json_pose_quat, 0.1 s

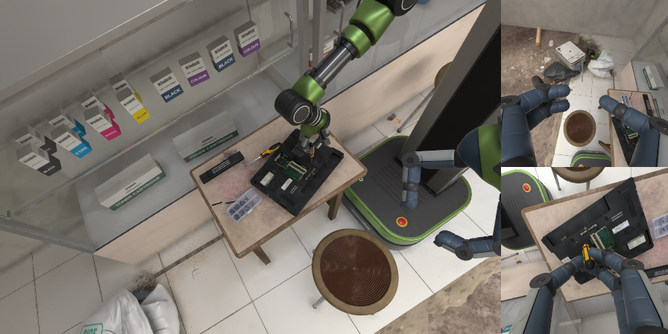R 430 -174 816, 5 2 -100, 99 -15 5, 0, tips 0 -7 144, 12 14 146, -12 6 146. L 558 202 1234, 76 0 -64, 1 -100 1, 38, tips 0 28 129, 12 -27 130, -12 -27 130. Camera 734 207 1608, -10 -48 -87, -84 51 -18
{"right": {"position": [0.430, -0.174, 0.816], "rotation": [0.010, 0.758, 0.652, 0.024], "gripper": 0.000, "thumb": [0.000, -0.007, 0.144], "index": [0.012, 0.014, 0.146], "middle": [-0.012, 0.006, 0.146]}, "left": {"position": [0.558, 0.202, 1.234], "rotation": [0.001, 0.907, 0.004, 0.422], "gripper": 0.038, "thumb": [0.000, 0.028, 0.129], "index": [0.012, -0.027, 0.130], "middle": [-0.012, -0.027, 0.130]}}

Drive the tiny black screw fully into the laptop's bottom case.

{"right": {"position": [0.430, -0.177, 0.818], "rotation": [0.005, 0.504, 0.863, 0.018], "thumb": [0.000, 0.001, 0.141], "index": [0.012, 0.001, 0.141], "middle": [-0.012, 0.003, 0.145]}, "left": {"gripper": 0.037, "thumb": [0.000, 0.028, 0.130]}}
